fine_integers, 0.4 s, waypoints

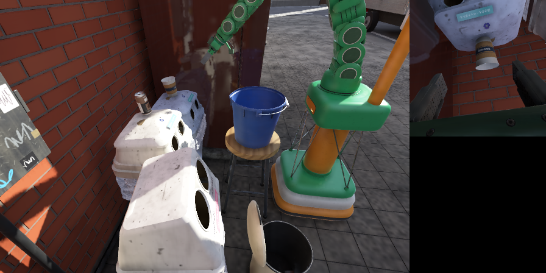R 750 -113 973, 63 -6 -77, 8 100 -1, 94. Camera 558 1075 1305, 14 -79 -59, -99 -15 -3
75007,-11344,97288,949,24509,-543,9400

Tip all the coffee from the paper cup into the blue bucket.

85845,-10527,86216,1305,21007,-765,9400
